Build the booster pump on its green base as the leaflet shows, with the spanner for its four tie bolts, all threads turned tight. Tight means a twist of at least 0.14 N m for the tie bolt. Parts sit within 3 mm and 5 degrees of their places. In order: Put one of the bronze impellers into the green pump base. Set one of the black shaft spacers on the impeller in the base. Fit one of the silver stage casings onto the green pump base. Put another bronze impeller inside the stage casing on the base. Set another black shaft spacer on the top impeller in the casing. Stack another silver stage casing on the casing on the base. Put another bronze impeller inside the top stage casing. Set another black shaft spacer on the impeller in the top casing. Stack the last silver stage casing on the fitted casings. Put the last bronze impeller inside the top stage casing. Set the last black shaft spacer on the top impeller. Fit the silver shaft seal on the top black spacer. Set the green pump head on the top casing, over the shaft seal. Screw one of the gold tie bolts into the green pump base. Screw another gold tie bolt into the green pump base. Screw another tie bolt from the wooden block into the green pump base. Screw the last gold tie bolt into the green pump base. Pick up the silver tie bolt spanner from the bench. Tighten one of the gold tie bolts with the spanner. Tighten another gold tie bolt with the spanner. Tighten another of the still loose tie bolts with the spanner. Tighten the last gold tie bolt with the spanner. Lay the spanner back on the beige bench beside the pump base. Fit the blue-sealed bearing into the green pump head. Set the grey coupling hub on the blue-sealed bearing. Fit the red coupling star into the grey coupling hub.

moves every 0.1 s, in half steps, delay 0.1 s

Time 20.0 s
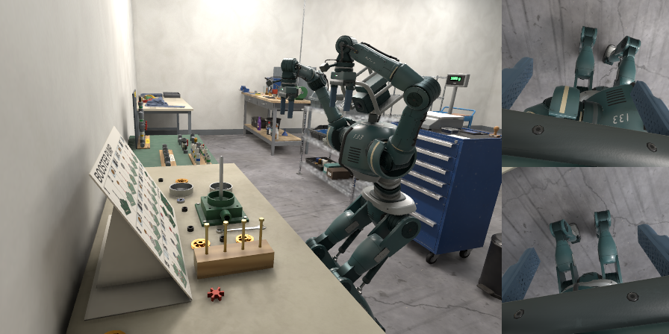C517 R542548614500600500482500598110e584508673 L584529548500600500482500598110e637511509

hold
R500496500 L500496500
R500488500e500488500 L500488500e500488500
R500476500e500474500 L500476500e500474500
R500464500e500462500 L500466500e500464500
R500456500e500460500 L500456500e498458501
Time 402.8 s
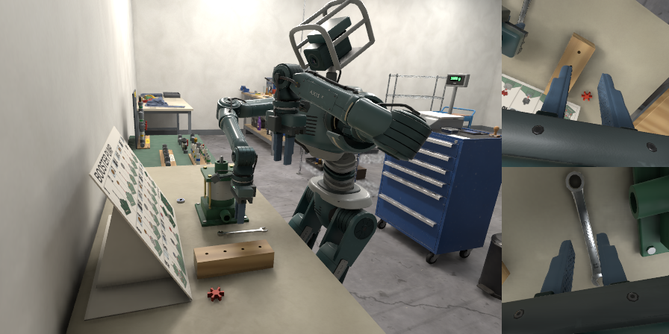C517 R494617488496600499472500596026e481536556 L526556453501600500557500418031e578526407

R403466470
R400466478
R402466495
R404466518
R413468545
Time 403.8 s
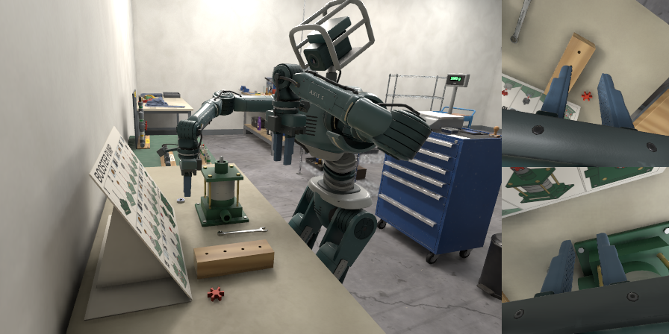C517 R450601504496600499472500596026e475531571 L526556453500600500557500418031e578526407

R460486600
R459484598e495482580
R459486598e501480578
R459484598e505490582
R461484597e507492572
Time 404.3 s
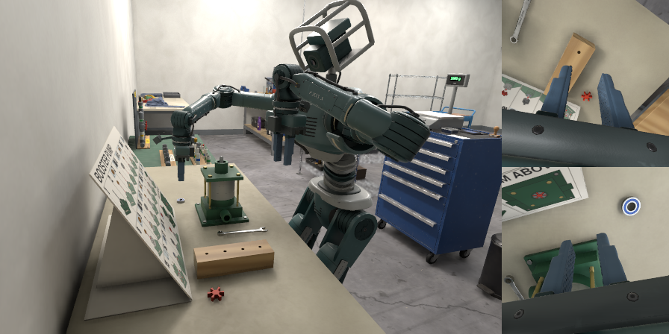C517 R440597531496600499472500596026e472527595 L526556453500600500557500418031e578527407

R463488592
R469490573
R478492551
R488496530
R495498512
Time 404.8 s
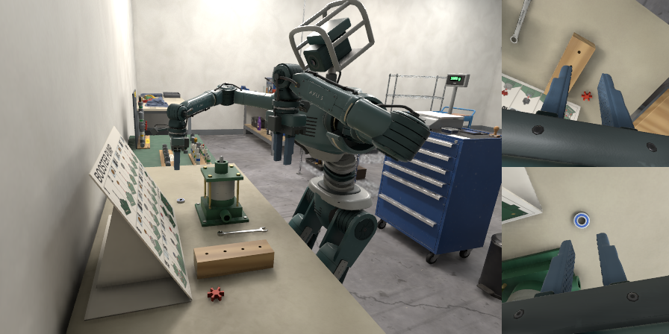C517 R432595550496600499472500596026e474526611 L526556453500600500557500418031e578527407

hold
hold
hold
R500500500 B499500503
B498500514
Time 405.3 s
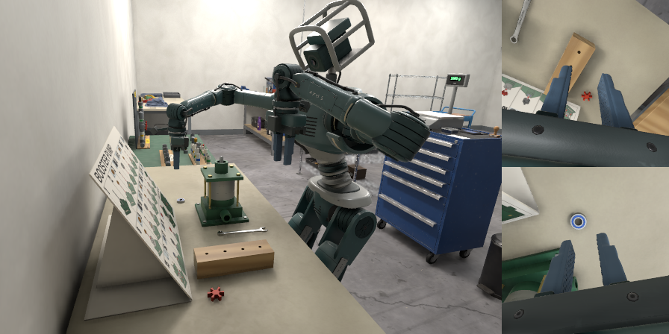C517 R431594551496600499472500596026e474526612 L526556453501600500557500418031e578527407

B496501528
B494502543
B492502555
B491502564
B490502569
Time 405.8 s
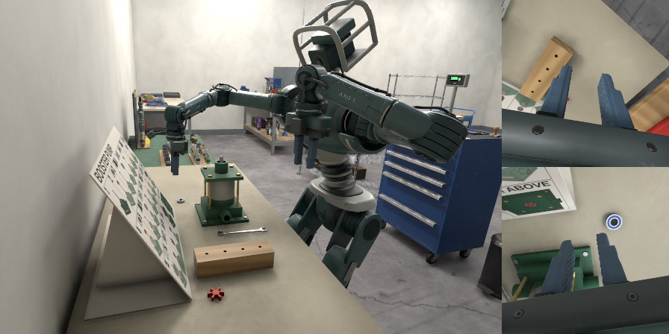C517 R435594530496600499458500591026e469526599 L542556447501600500568500427031e597527408

B489502573
B489502572
B490502569
B491501562
B493501553
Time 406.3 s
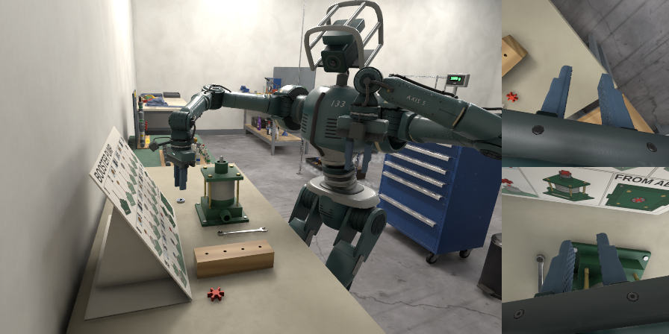C517 R449594494497600498436499577026e464526569 L574556442500600500585500447031e637527419

B495501540
B496501526
B498501512
B500501508
B500500517
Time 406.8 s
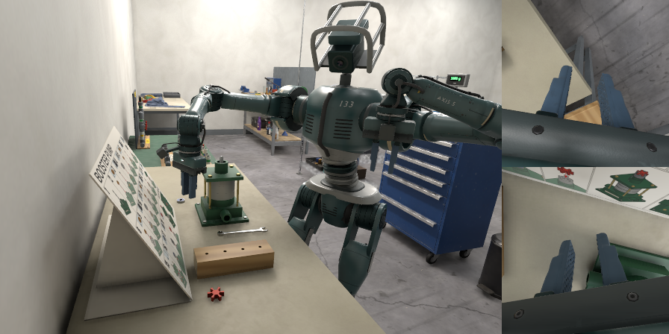C517 R457594480497600498428499569026e464526554 L588556442500600500590500457031e656527428

B499501533
B498501548
B498502558
B498502566
B497502571
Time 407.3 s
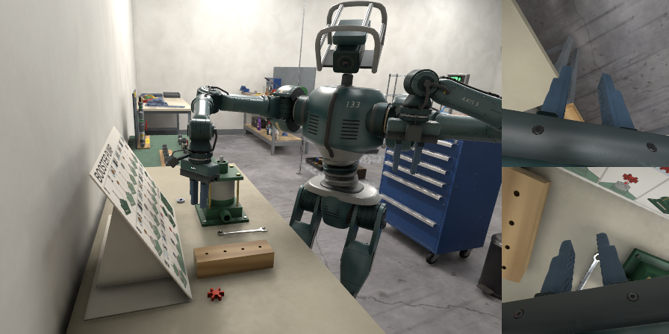C517 R470594460498600497418500557026e465526537 L605556443500600500596500472031e672527438

B497502574
B498502573
B498502567
B498502559
B498502549
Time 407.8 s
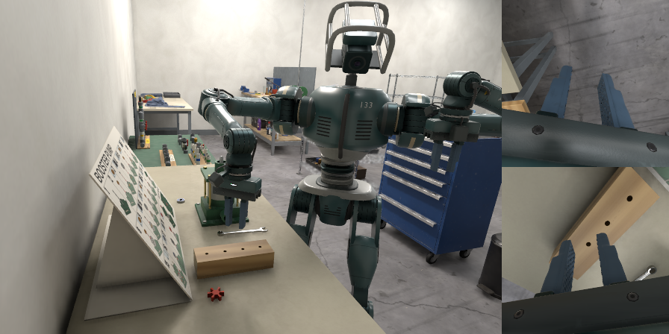C517 R498595432498600497406499533026e473526505 L633556451500600500600500498031e699527464

B499501537
B499500523
hold
hold
hold
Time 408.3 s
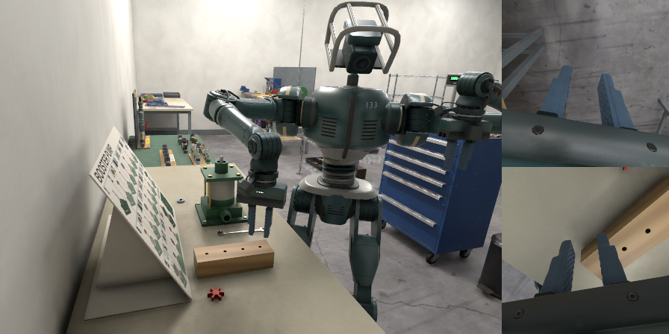C517 R510594424499600496403499524026e479526491 L642556457500600500600500508031e709527479

hold
hold
R499498503500502500524
R489494514498514501500
R477490531499530503500
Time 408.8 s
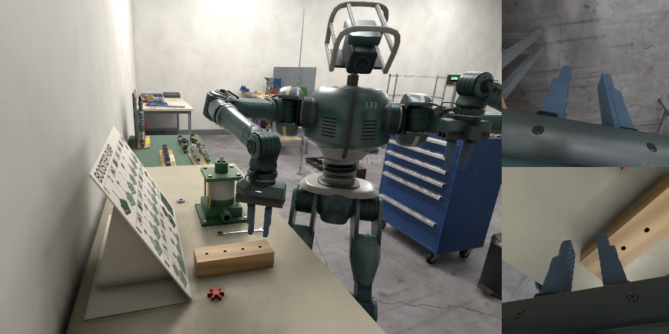C517 R510594425499600496403500526031e479526492 L642556456500600500600500507031e709527478

R464482549499548503500
R455478562497560504500
R450476570496566504500
R449476572498568505500
R450474571498570505500
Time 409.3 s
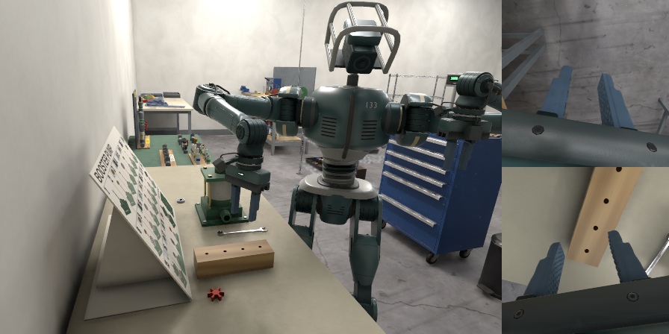C517 R499589440493600495428498569050e469522505 L642556456500600500600500507031e709527478

R450474571498570505500
R449476572497570504500e472492570
R450480571499568503500
R450482571502568504500
R450484574503568505500
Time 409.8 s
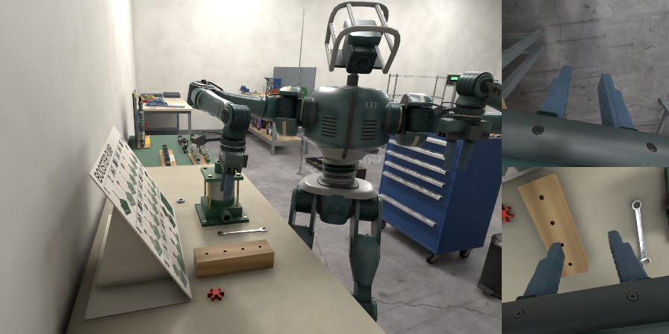C517 R486583459488599500484498599050e460521524 L642556456500600500600500507031e709527478

R451488573503568505500
R451490573504568503500
R451492573505568502500
R454494574506568504500
R454498574508568503500
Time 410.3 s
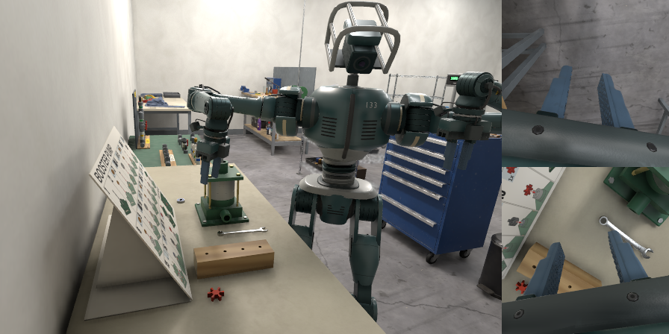C517 R473580479488599511547496588050e456526542 L642556456500600500600500507031e709527478

R453500572508568503500
R453500572508568503500
R456498573508568503500
R456500573507568501500
R455500571507566501500
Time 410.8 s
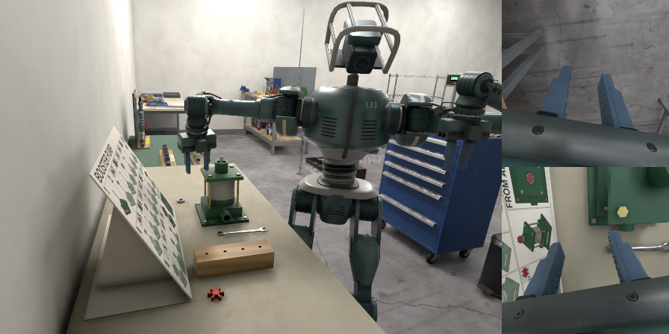C517 R461579499498597523590492542050e457533559 L642556456500600500600500507031e709527478

R457500570508564503500
R459500565508562503500
R459500567507564501500e514502547
R458498568507566501500e516492546
R456498569508568503500e517492543
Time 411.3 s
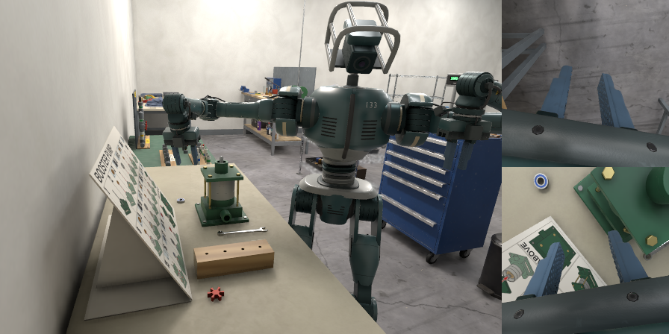C517 R449579518512596526598492481050e460538573 L642556456500600500600500507031e709527478

R457500566508566503500e517488543
R458508568507566501500e518480540
R456518569507566501500e519470538 Le500500500
R456538564507564501500e516464528
R460560560507562501500e515466522
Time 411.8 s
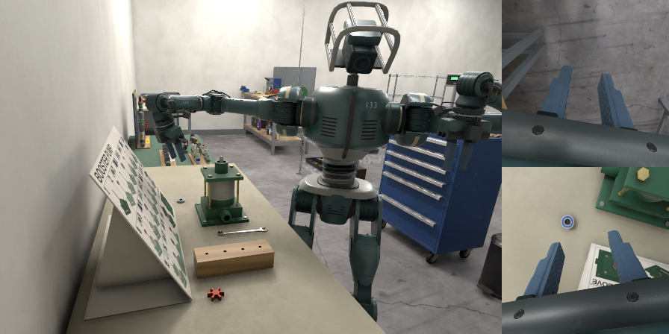C517 R437582537527594520568497426050e465533584 L642556456500600500600500507031e709527478

R468582545505546502500
R480598528504528503500
R490600512501512502500
R497598504
R500578500
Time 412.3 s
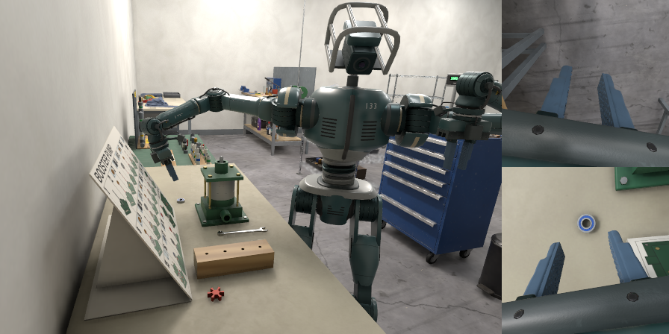C517 R431605545532594515542500409050e466530585 L642556456500600500600500507031e709527478

R500554500e491512487
R500526500
hold
hold
hold
R509516505500502500500
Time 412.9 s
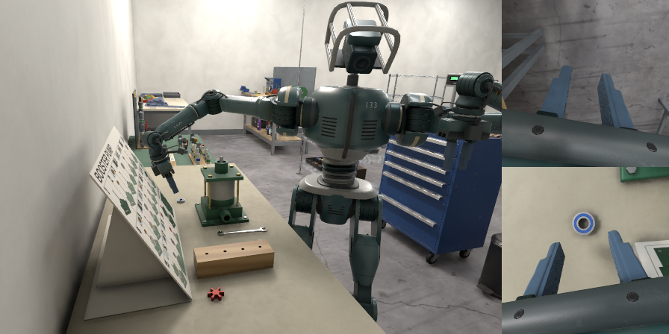C517 R431615545531594515542500409050e464532582 L642556456500600500600500507031e709527478

R519534511
R522542514
R521542512
R517536507
R512526505
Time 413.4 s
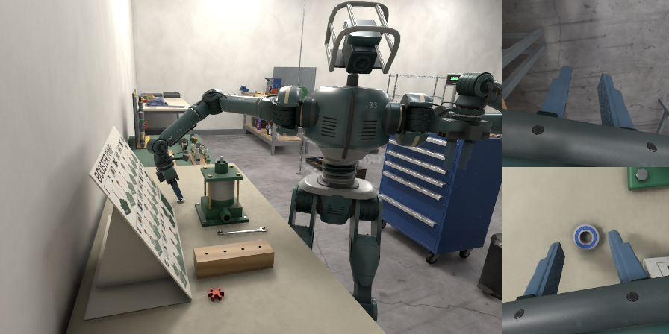C517 R435623548531594514542500409050e464531582 L642556456500600500600500507031e709527478

R506514504
hold
hold
hold
R498500501501500502460
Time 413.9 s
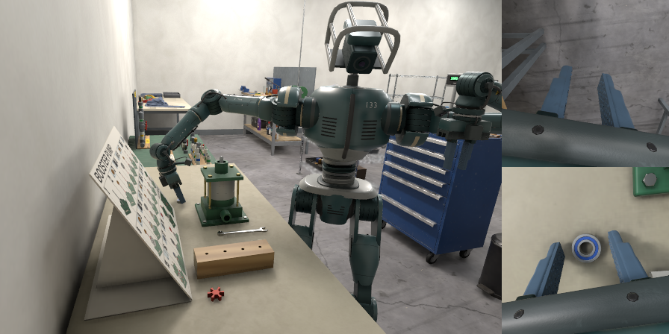C517 R437627548532594514542500409050e464532581 L642556456500600500600500507031e709527478

R500500500501500502460
R500500500500500500460
R500500500500500500465
hold
hold
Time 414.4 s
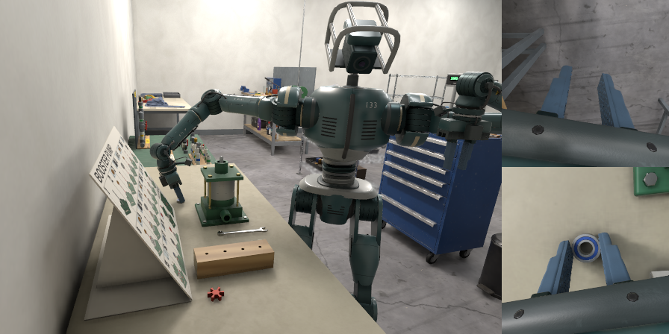C517 R437627548531594515542501409030e464532581 L642556456500600500600500507031e709527478

R500490500
R499470498e508500516
R504446498499498498500e517496530
R513422494499494498500
R522404489500490500500
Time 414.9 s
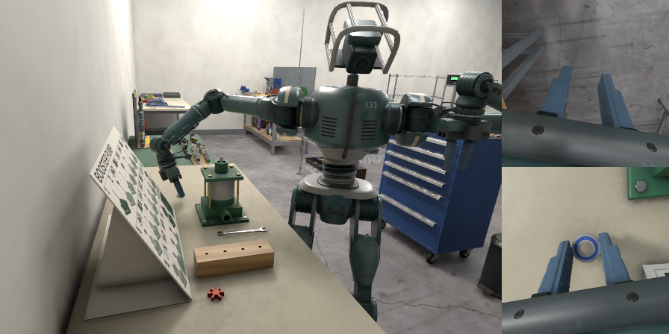C517 R438619548531594515543500410030e466531585 L642556456500600500600500507031e709527478

R526396485500486500500
R530396485501484497500e520486526
R532394484501484497500e513494518
R531394482502484499500e510484511
R531394482500484500500e507460501
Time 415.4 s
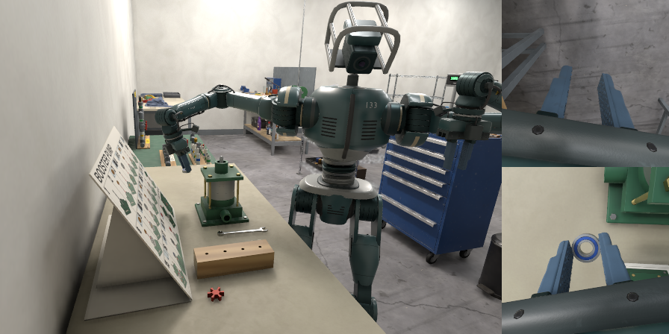C517 R445590544528594519554501416030e471527593 L642556456500600500600500507031e709527478

R543406479499478498500e509442496
R558420469501470497500e506440490
R574446459501460497500e502442481
R585474451499454498500e497448472
R591488449499452498500e490464467
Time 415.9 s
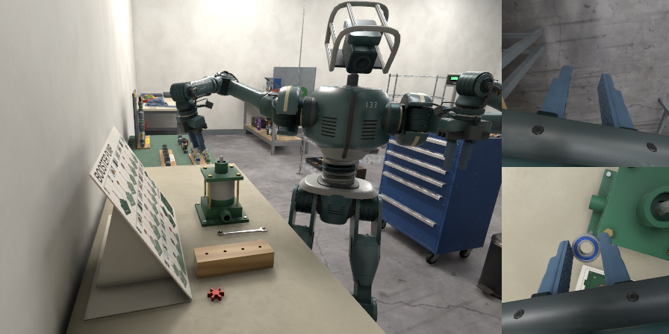C517 R459570536521594526576501435030e473513591 L642556456500600500600500507031e709527478

R587490450499454498500e481484461
R574490459499462498500e480494463
R550492471499474498500e484494468
R530494483499484498500e490496480
R512498492e496498491
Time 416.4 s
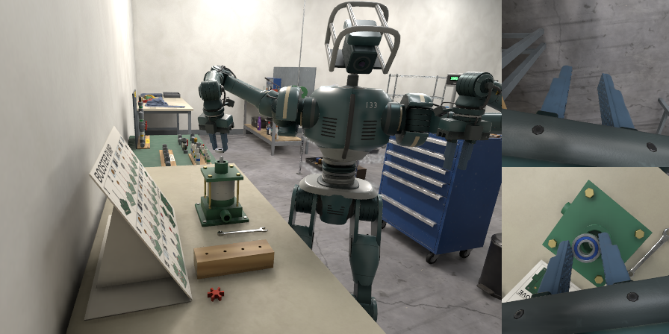C517 R478567525511594532593502464030e469508582 L642556456500600500600500507031e709527478

hold
hold
R500500500
R500506500
R500516500502500499500
R502524499
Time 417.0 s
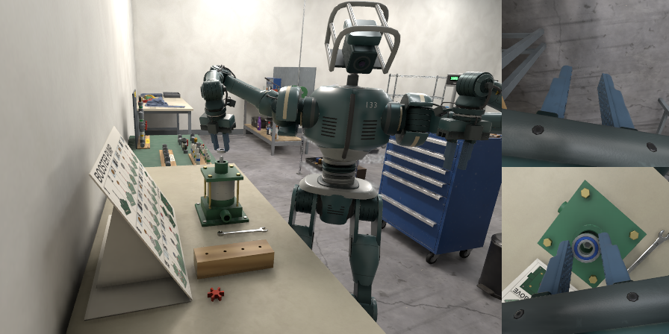C517 R479567525511594532594501465030e469508581 L642556456500600500600500507031e709527478

R502524499
R500522500
R498522501
R499522498
R499520498
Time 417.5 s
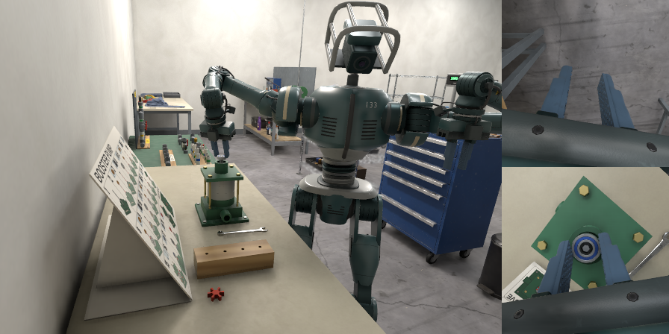C517 R479574525511594533594501466030e468508580 L642556456500600500600500507031e709527478

R500516500
R500508500
hold
hold
R500500500500500500510
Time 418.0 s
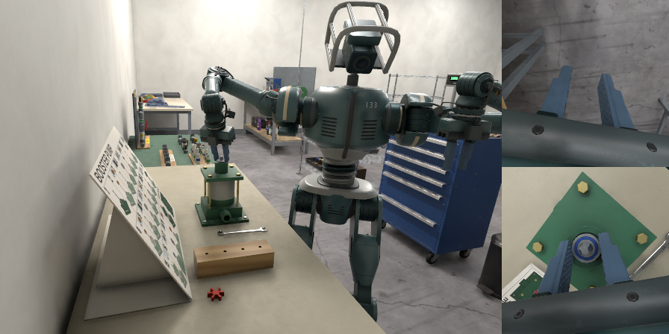C517 R479577525511594533594501466030e467509579 L642556456500600500600500507031e709527478

hold
hold
hold
R498490496
R497474490
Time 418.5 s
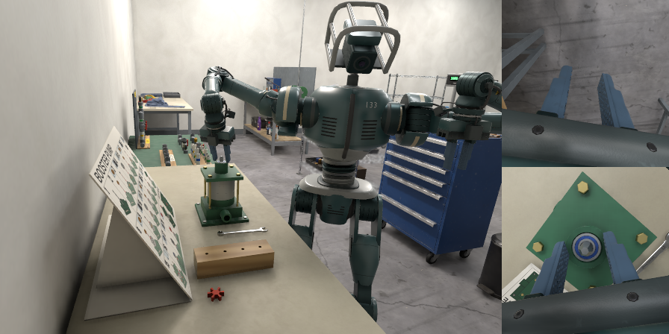C517 R479577525511594533594501466040e467509579 L642556456500600500600500507031e709527478

R492454484500504500500
R486440480500512500500e499490489
R481452485501528497500e506478495
R475484499503548496500e515472508
R471514510503562496500
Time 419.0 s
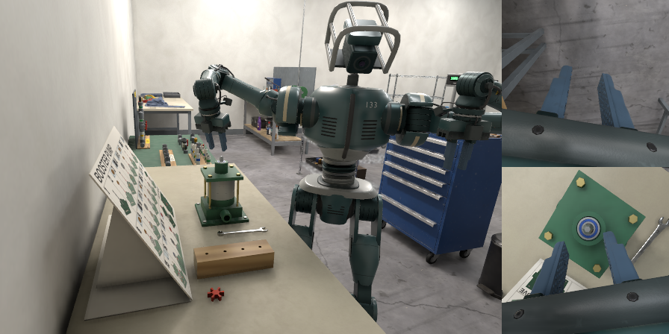C517 R475565521517594531588500452040e467507578 L642556456500600500600500507031e709527478

R470530515502568499500
R470532515502568499500
R470532515501568497500
R464528513501566497500
R461524512501566497500
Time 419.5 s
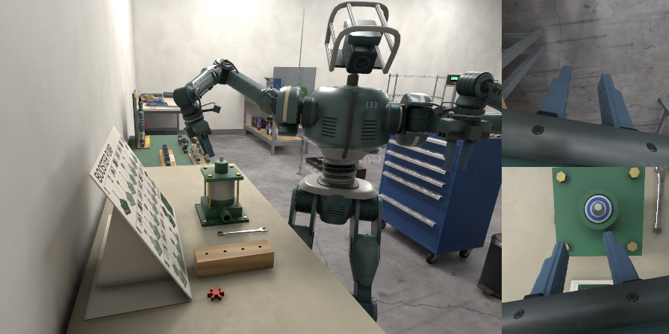C517 R467573525535592515542499409040e473501583 L642556456500600500600500507031e709527478

R457522512501568497500
R454518511501568497500e512498514
R451512509501566497500e509500513
R448508508501566497500e508498512
R442506509499566498500
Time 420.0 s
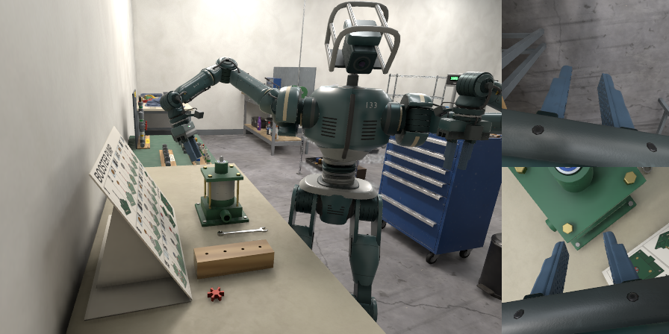C517 R455577528540591491480499402040e476500586 L642556456500600500600500507031e709527478

R439504508499568498500
R437504509498568496500
R435508508498568496500
R430516508497566499500
R426526508497566499500
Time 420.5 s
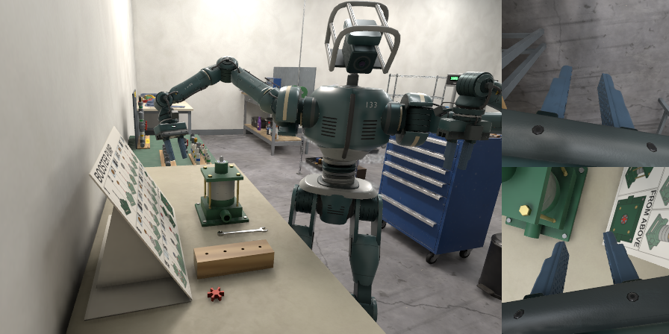C517 R438579530528590467425499434040e477499588 L642556456500600500600500507031e709527478

R423536507497566499500e487520497
R419550507497566499500
R414560507497566499500
R411568509498566501500
R412572508498564501500
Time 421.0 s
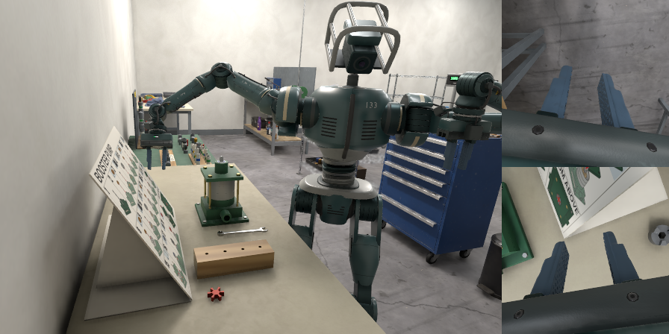C517 R415592532504588453400499490040e472505585 L642556456500600500600500507031e709527478

R413574509496564502500
R413574509496562502500
R418568509498558501500
R435556508498548501500
R453540505498536501500
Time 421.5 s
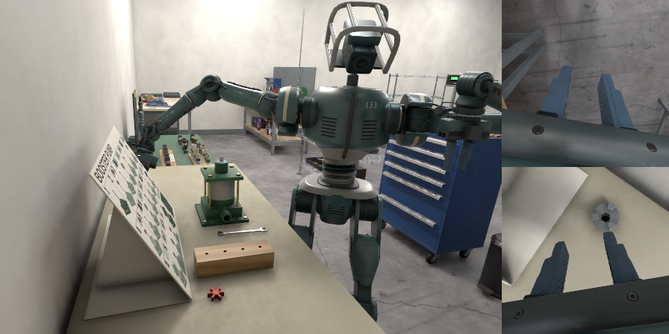C517 R393610535477587456411500545040e464517576 L642556456500600500600500507031e709527478

R473524504501520502500
R489510501501508502500
hold
hold
hold
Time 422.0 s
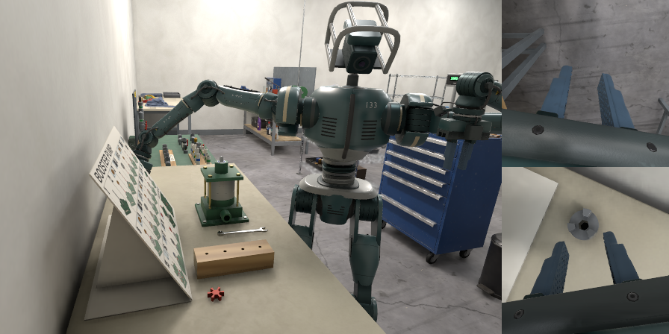C517 R388615535471587459418499557040e461522572 L642556456500600500600500507031e709527478

R495510489500498500518
R488520479
R487526478
R487526482
R490526485
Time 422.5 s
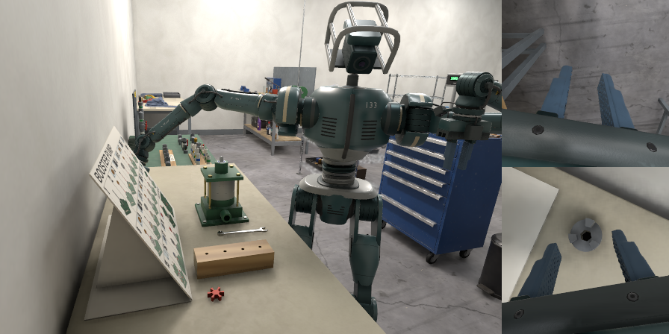C517 R385619531471587459417499556058e459526569 L642556456500600500600500507031e709527478

R491526487
R492526488
R492522488
R496512493
R499504498
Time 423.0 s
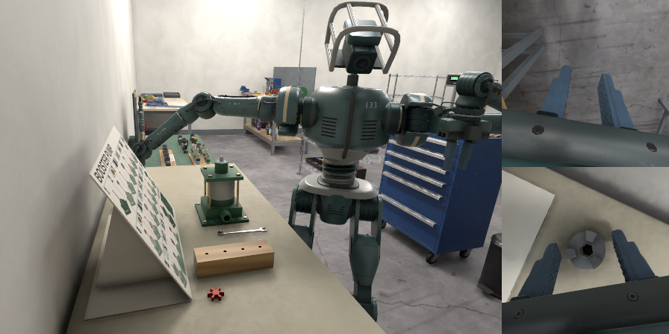C517 R383625528471587459417499556058e458534564 L642556456500600500600500507031e709527478

hold
hold
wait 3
R499500503
hold
hold
